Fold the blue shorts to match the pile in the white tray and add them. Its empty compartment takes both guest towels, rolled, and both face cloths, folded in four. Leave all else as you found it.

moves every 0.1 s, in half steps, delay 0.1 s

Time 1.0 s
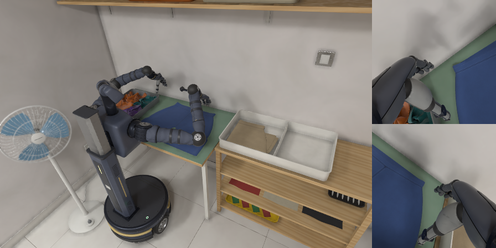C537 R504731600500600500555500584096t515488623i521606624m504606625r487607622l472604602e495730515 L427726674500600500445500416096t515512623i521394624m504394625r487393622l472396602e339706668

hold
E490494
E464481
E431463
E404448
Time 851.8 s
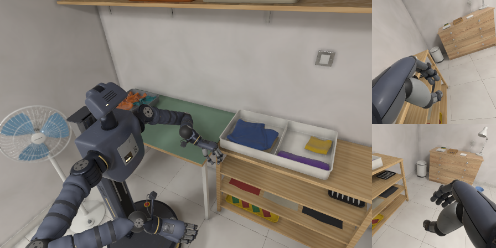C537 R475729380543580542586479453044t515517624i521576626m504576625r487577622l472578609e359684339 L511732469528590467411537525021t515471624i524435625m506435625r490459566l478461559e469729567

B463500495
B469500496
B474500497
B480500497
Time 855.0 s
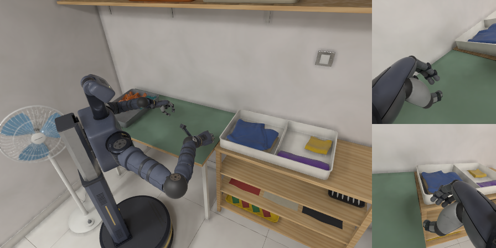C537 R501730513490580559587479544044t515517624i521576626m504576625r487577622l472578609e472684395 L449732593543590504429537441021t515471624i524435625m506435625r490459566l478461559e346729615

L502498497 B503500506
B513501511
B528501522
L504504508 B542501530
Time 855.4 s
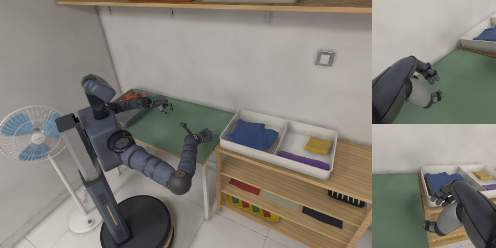C537 R502729521487580559585478549044t515517624i521576626m504576625r487577622l472578609e483684405 L446731598543590507432538437021t515471624i524435625m506435625r490459566l478461559e344729617

R507506510 B552502536
L504504505 B556502542
B555502541
B548502537
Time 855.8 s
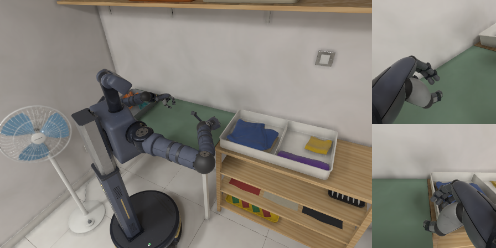C537 R515730548481580556579479557044t515517624i521576626m504576625r487577622l472578609e504684427 L451732618542590511439537430021t515471624i524435625m506435625r490459566l478461559e346729624

B537501530
B522500517
R497496491 L497496491
hold
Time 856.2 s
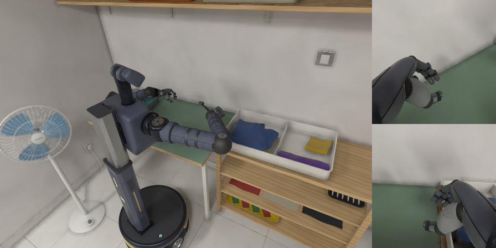C537 R523730571476581554574479564044t515517624i521576626m504576625r487577622l472578609e522684449 L453733636541590514445536425021t515471624i524435625m506435625r490459566l478461559e347729632

hold
hold
hold
hold
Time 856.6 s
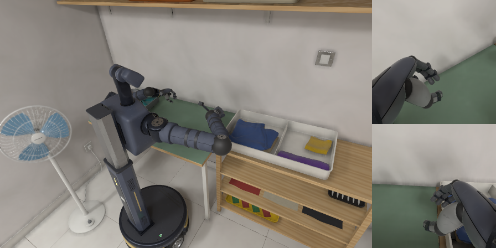C537 R522730569476580555574479564044t515517624i521576626m504576625r487577622l472578609e522684448 L452732634541590515445537425021t515471624i524435625m506435625r490459566l478461559e348729632

R499498499
L499498499
hold
hold
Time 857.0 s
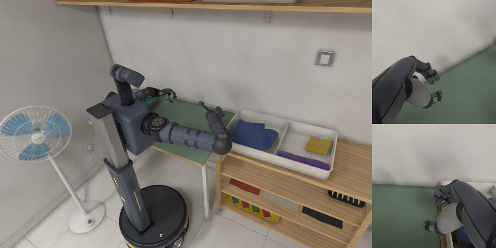C537 R522730570476580555574479564044t515517624i521576626m504576625r487577622l472578609e522684449 L452732635541590515445537425021t515471624i524435625m506435625r490459566l478461559e347729632

E505499
E525493
E556484
E590474
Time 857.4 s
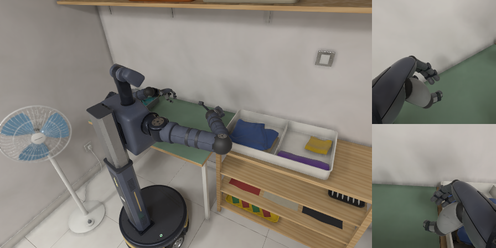C537 R522730570476580555574479564044t515517624i521576626m504576625r487577622l472578609e522684449 L452732635541590515445537425021t515471624i524435625m506435625r490459566l478461559e347729632

L500500500 E616466
E628463
E623464
E601470
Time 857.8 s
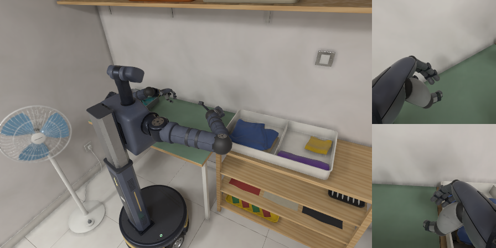C537 R522730570476580555574479564044t515517624i521576626m504576625r487577622l472578609e522684449 L452732635541590515445537425021t515471624i524435625m506435625r490459566l478461559e347729632

E567480
hold
hold
hold
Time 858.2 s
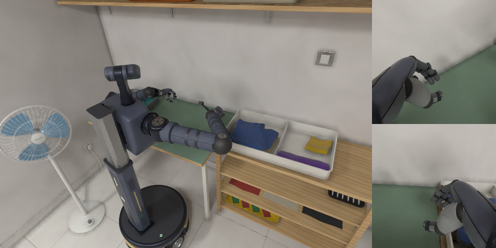C537 R522730570476580555574479564044t515517624i521576626m504576625r487577622l472578609e522684449 L452732635541590515445537425021t515471624i524435625m506435625r490459566l478461559e347729632

hold
hold
hold
L491500515502498500500t500502500i500498500m500498500
L480500533502496500500t500511500i500490500m500489500
